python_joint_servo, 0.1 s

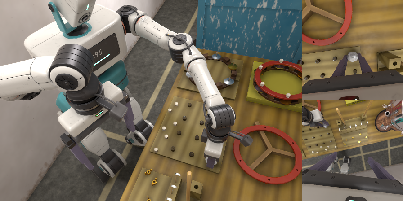R joints 140 29 -118 76 -49 101 -140, 470 -200 318, 0 0 -100, 0 -100 0, 128. L joints 91 -1 -101 33 -80 85 -125, 620 66 23, 0 0 -100, 37 -93 0, 42. Torso joints 245. Base. Camera 782 -298 820, -50 41 -76, 72 69 -11
right.servo_j([2.438, 0.512, -2.052, 1.333, -0.862, 1.759, -2.436])
right.gripper.move(0.128)
left.servo_j([1.594, -0.017, -1.766, 0.579, -1.390, 1.483, -2.177])
left.gripper.move(0.042)
torso.move(0.245)
base.move(0.000, 0.000, 0.000)

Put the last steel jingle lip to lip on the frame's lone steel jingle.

right.servo_j([2.439, 0.513, -2.052, 1.335, -0.862, 1.759, -2.436])
left.servo_j([1.611, -0.014, -1.761, 0.586, -1.386, 1.498, -2.174])
left.gripper.move(0.040)
